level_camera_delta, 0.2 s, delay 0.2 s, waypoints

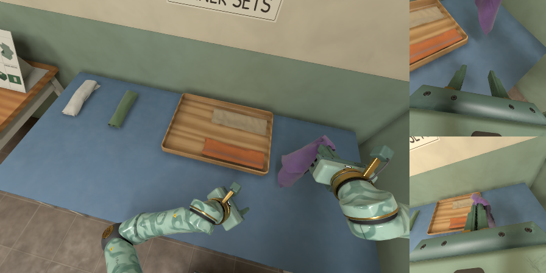R 336 455 253, 16 49 86, 98 3 -20, 2. L 152 679 175, 63 70 35, 49 1 -87, 50. Base. Camera 874, 4 85 53, 100 -5 0

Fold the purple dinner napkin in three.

R502500508503515517502 L514494500500497500500 B500500500
